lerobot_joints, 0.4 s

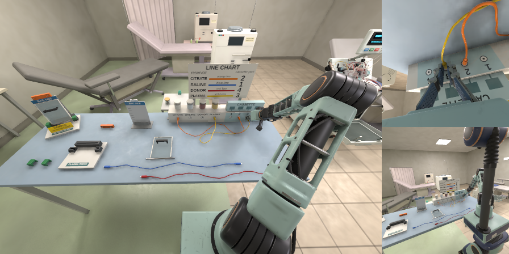R joints 42 51 16 90 66 14 -99, 687 -281 67, 67 2 -74, -3 100 0, 11. Torso joints 387. Base. Camera 1 135 675, 70 0 -71, 0 -100 0
{"j1.pos": 42.3, "j2.pos": 50.8, "j3.pos": 15.5, "j4.pos": 89.8, "j5.pos": 65.7, "j6.pos": 13.6, "j7.pos": -98.8, "grip.pos": 8, "t1.pos": 387.3, "forward.pos": 0.0, "left.pos": 0.0, "turn_left.pos": 0.0}

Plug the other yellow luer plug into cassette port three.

{"j1.pos": 40.9, "j2.pos": 52.0, "j3.pos": 15.0, "j4.pos": 87.4, "j5.pos": 65.1, "j6.pos": 14.3, "j7.pos": -97.7, "grip.pos": 0, "t1.pos": 387.3, "forward.pos": -0.1, "left.pos": 0.0, "turn_left.pos": 0.0}
